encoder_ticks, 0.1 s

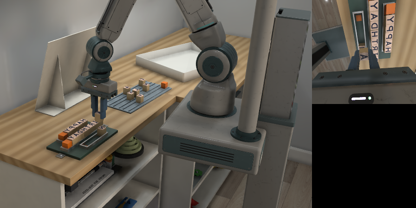R joints 1 27 25 131 -27 26 -35, 407 135 894, 1 0 -100, 99 -14 1, 21. Torso joints 543. Base. Camera -175 1294 1505, 29 -87 -40, -94 -34 5
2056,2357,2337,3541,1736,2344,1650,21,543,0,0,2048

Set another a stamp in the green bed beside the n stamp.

2005,2387,2316,3532,1717,2326,1692,13,543,0,0,2048
